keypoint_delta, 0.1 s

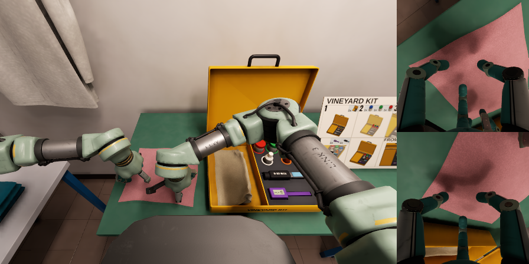R -65 576 285, 0 97 24, -1 -24 97, 57, tips 0 -38 147, 31 18 147, -31 18 147. L -231 575 321, 0 99 17, 1 -17 99, 58, tips 0 38 147, 32 -18 147, -32 -18 147. Base. Head 0 46. Camera 617, 0 72 69, 100 0 0

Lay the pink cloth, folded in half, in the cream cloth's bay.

R480496501499502473502505500t500495500i506503500m494504500 L526494568502507494497496470t500505500i506497500m495497500 B500500500 E500500
